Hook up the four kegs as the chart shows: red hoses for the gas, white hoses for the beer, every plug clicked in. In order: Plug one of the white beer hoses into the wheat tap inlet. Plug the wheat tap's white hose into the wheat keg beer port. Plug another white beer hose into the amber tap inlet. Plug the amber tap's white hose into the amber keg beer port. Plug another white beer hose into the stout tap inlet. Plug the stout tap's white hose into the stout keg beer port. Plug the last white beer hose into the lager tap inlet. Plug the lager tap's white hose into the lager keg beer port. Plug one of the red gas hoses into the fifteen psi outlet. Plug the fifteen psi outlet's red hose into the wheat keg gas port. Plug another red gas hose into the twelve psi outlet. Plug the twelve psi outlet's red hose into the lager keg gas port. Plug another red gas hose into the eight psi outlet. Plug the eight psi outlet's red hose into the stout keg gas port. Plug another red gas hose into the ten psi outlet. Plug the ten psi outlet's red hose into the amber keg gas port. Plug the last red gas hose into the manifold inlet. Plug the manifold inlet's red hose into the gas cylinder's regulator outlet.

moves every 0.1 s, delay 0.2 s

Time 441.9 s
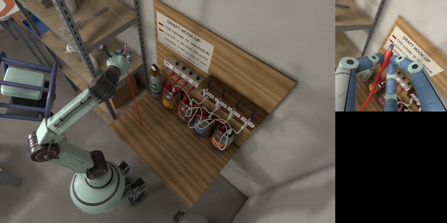C561 R457668417521526594598500478006t500477645i506502648m496503646e379696320

hold
hold
hold
hold
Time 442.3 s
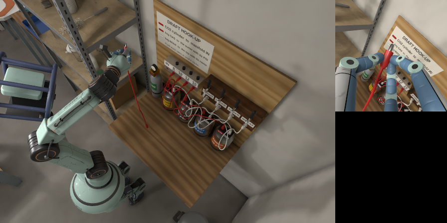C561 R457668417521526594598500478006t500477645i506502648m496503646e379696320

hold
hold
hold
hold
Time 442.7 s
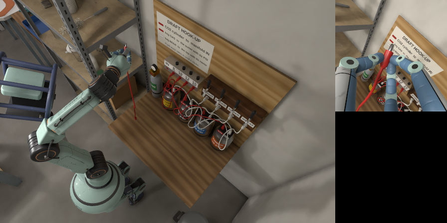C561 R457668417521526594598500478006t500477645i506502648m496503646e379696320

hold
hold
hold
hold
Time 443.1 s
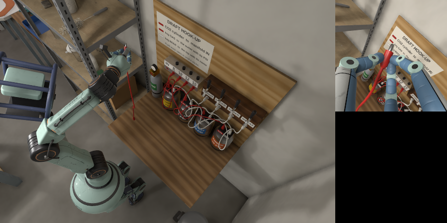C561 R457668417521526594598500478006t500477645i506502648m496503646e379696320

hold
hold
hold
hold
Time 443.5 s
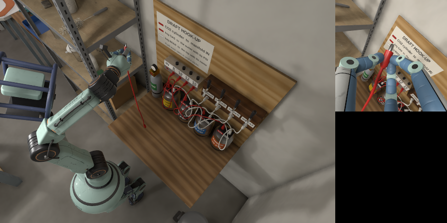C561 R457668417521526594598500478006t500477645i506502648m496503646e379696320

hold
hold
hold
hold
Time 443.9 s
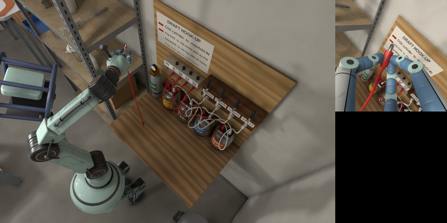C561 R457668417521526594598500478006t500477645i506502648m496503646e379696320

hold
hold
hold
hold
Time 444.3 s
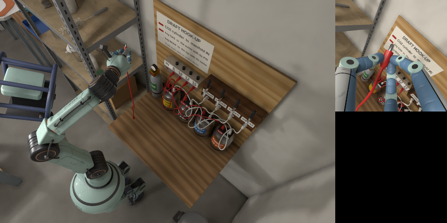C561 R457668417521526594598500478006t500477645i506502648m496503646e379696320

hold
hold
hold
hold
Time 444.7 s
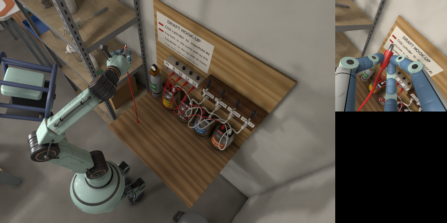C561 R457668417521526594598500478006t500477645i506502648m496503646e379696320

hold
hold
hold
hold
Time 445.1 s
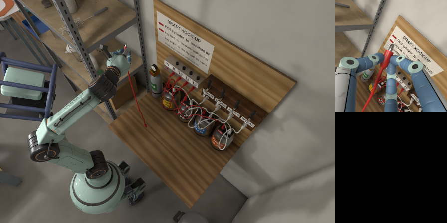C561 R457668417521526594598500478006t500477645i506502648m496503646e379696320

hold
hold
hold
hold
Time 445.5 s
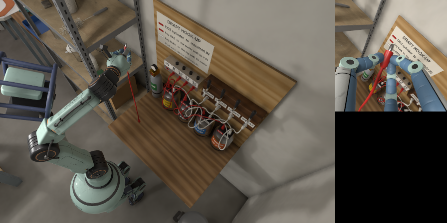C561 R457668417521526594598500478006t500477645i506502648m496503646e379696320

hold
hold
hold
hold
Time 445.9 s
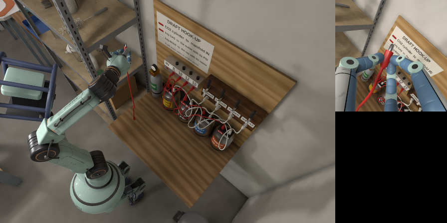C561 R457668417521526594598500478006t500477645i506502648m496503646e379696320

hold
hold
hold
hold
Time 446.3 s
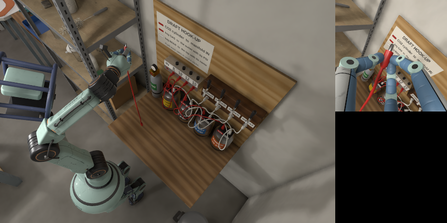C561 R457668417521526594598500478006t500477645i506502648m496503646e379696320

hold
hold
hold
hold
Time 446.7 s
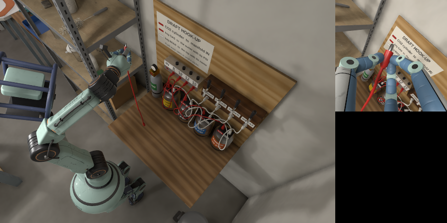C561 R457668417521526594598500478006t500477645i506502648m496503646e379696320

hold
hold
hold
hold
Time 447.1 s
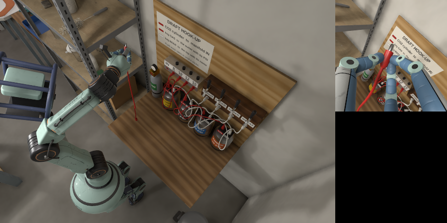C561 R457668417521526594598500478006t500477645i506502648m496503646e379696320

hold
hold
hold
hold
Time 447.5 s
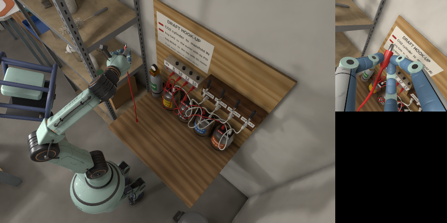C561 R457668417521526594598500478006t500477645i506502648m496503646e379696320

hold
hold
hold
hold
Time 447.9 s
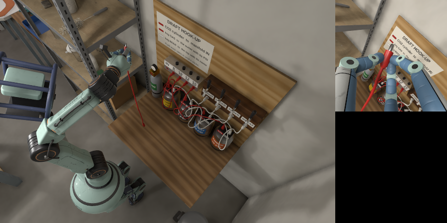C561 R457668417521526594598500478006t500477645i506502648m496503646e379696320

hold
hold
hold
hold
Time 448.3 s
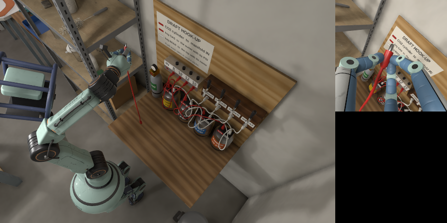C561 R457668417521526594598500478006t500477645i506502648m496503646e379696320

R502508503496502502500
R505517506492504503500
R505524501487506502500t500521489i467483471m529483474
R505529493482508502500t500524487i465481466m532481469
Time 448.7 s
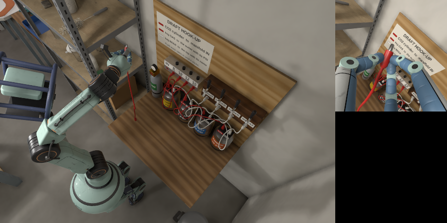C561 R458670418523530593597501476006t500477645i506502648m496503646e380696320

R507535492478508501500t500527485i462480462m534480465
R512542496477508501500t500528484i461479460m535479463
R516547507480508500500
R516550515481508500500
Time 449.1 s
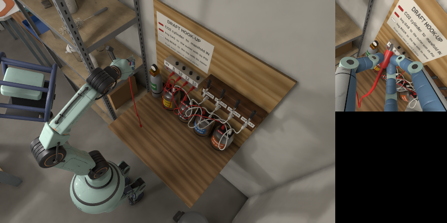C561 R461685416531554578594495467006t500478645i506501648m496502646e386695315

R514554515480508500500
R512555511479508501500
R510553509478509501500
R510552512479510500500
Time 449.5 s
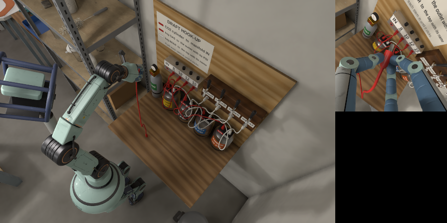C561 R467708420539574555590484459006t500478645i506501648m496502646e398694316

R513545523483511497500
R516537534488510495500t500526486i463481463m533480466
R520530543494509493500t500520490i468484472m528484475
R522525547497507492500t500521489i468483471m528483474
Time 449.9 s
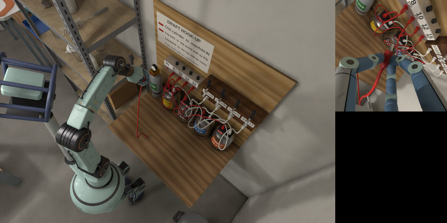C561 R472729427547584527583470453006t500478645i506501648m496502646e408694329

R521522548499506491500t500524488i465482467m531481470
R520522548500506491500t500527485i462480462m534480465
R518526547501507492500t500528484i461479460m535479463
R517530544501507493500
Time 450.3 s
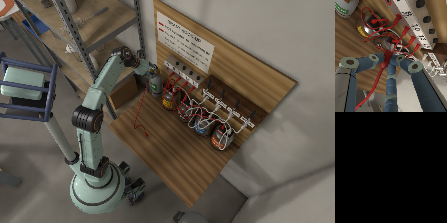C561 R482740447559579517573458446006t500477645i506501648m496502646e416698351

R514536536500505495500
R511539525500503497500
R508536515501502498500
R505528507
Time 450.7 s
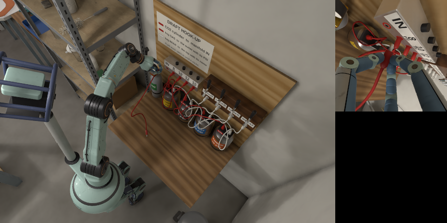C561 R488754464566574511564452440006t500478645i506501648m496502646e421708372

R502516502
Rt500523488i466482468m531482471
Rt500520491i469484474m527484477
Rm527484476
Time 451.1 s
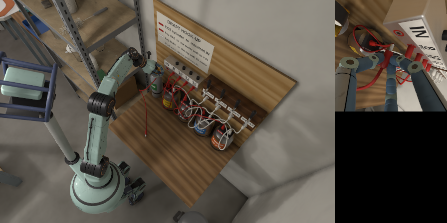C561 R490764467567573510562452438006t500477645i506501648m496502646e423711377

hold
hold
hold
hold
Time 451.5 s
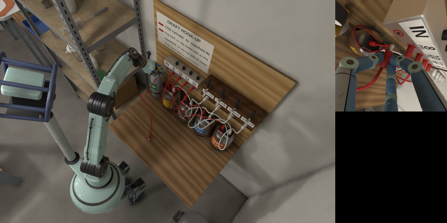C561 R490764467567573511562452438007t500477645i506501648m496502646e423711377

hold
hold
hold
hold
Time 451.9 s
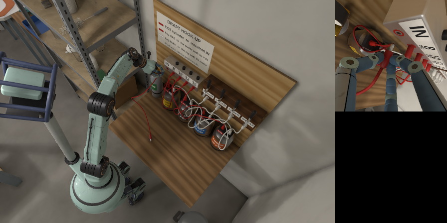C561 R490764467567573511562452438007t500477645i506501648m496502646e423711377

hold
hold
hold
hold
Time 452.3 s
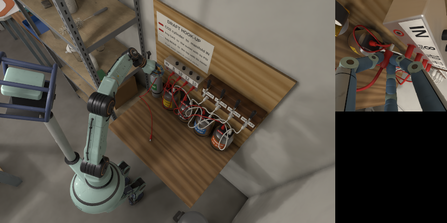C561 R490764467567573511562452438007t500477645i506501648m496502646e423711377

hold
hold
hold
hold
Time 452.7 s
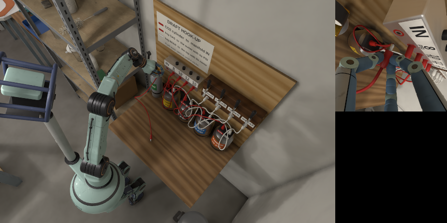C561 R490764467567573511562452438007t500477646i506501648m496502646e423711377

hold
hold
hold
hold
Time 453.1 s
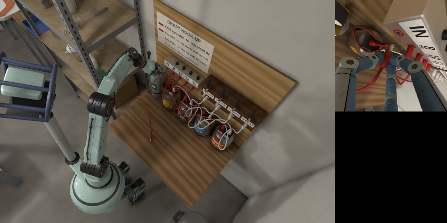C561 R490764467567573511562452438007t500477646i506501648m496502646e423711377

hold
R501500501
R504500503
R507500506
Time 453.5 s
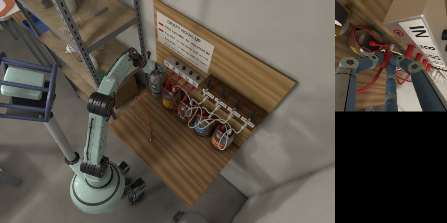C561 R490764467567573511562452438007t500477646i506501648m496502646e423711377

R509499508499499500500
R508500509
R506500507
R505500504
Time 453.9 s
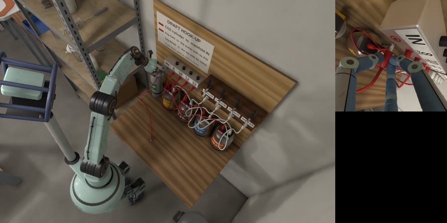C561 R493764469567573510563451439007t500477646i506501648m496502646e424713379

R503499503
R502500503
R501500502
hold
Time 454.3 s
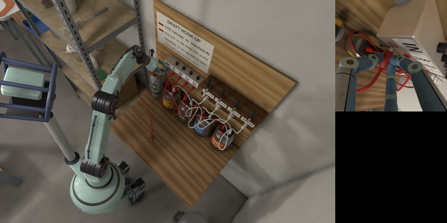C561 R495764471567573511563451439007t500477646i506501648m496502646e425716382

R501500500
hold
hold
hold
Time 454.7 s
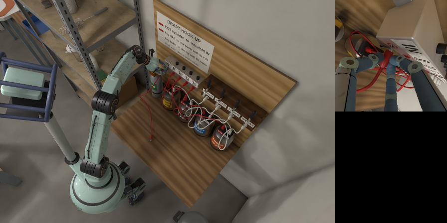C561 R495764472567573511563451439007t500477646i506501648m496502646e425716382

hold
R503501502
R505501505501500499500
R506501506t500524488i466483469m530483472
R507501507t500527485i464481464m533481467
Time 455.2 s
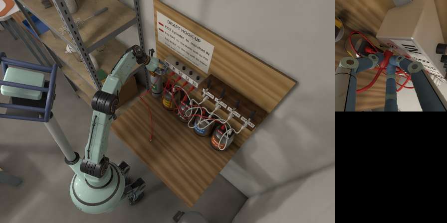C561 R495764472567573511563451439007t500477646i505501648m496502646e425716383

R506501507t500529483i462480459m536480462
R507501508i462480460
R507502508
R507502508
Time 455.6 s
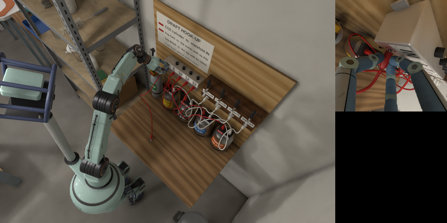C561 R496763473568573511563451439006t500477645i505501647m495502646e426718384

R506502506
R506501505
hold
hold
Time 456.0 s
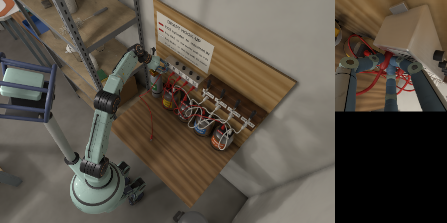C561 R497763474568573511563451439006t500478644i504502647m495503647e427719386

hold
R504502503
R502502501
R502502501
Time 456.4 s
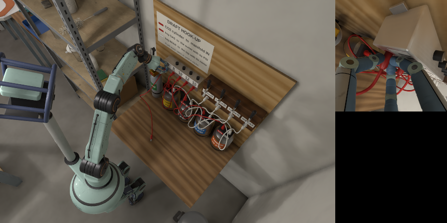C561 R497763474567573511563451439005t500478644i504502647m495503647e427719386

hold
hold
hold
hold
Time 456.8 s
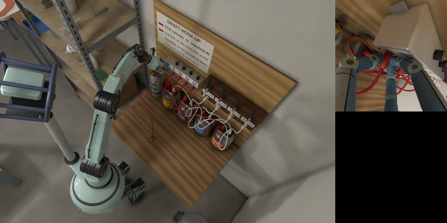C561 R497763474568573511563451439006t500478644i505502647m495503646e426718385

Rt500492499i492496493m505497495
Rt500483499i504503499m496502500
Rt500484498
Rt500488500i505506501
Rt500501501i509507502
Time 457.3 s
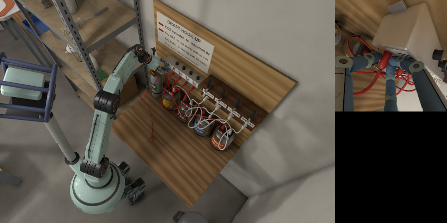C561 R498763474568573511562451439016t500467643i505502645m492503646e427719385

Rt500507502i513507504
Rt500508501i516507505
Ri519506507
Ri519504507
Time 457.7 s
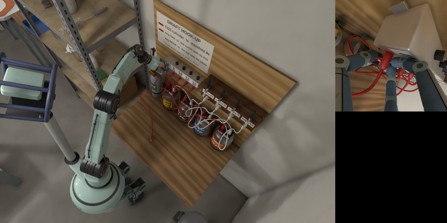C561 R497764474568572511562451439019t500466644i506505645m491505647e426718385

Ri519502506m502499499
Ri518500505
Ri518499505m501499500
R501498502i518498505
R493491500
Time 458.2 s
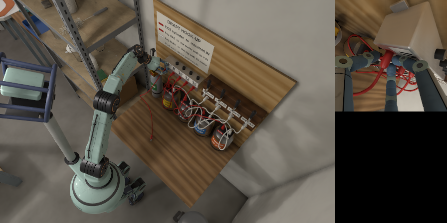C561 R497764474568572511562451439018t500469644i508505647m492505646e426718385

R482483496i516499503m499500500
R470482486499499501500i508501501
R461486476497496501500i493502497
R462497477490488503500t500498501i487502496
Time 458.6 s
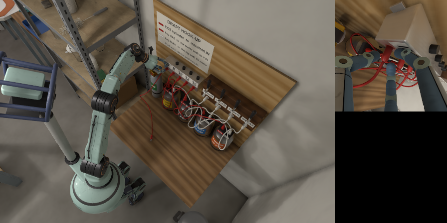C561 R492759473568572512562451439027t500469644i523503651m492504647e425716383

R468511486483480505500t500498502i488501497
R473520494479475506500
R476522495479473506500t500499501
R476522494480473507500
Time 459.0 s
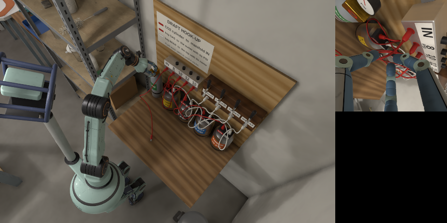C561 R477760464562577513575446463021t500467646i511506647m491505647e419707372

R476524493481472507500
R477527493481472507500
R479529492482473508500
R480531490482473508500
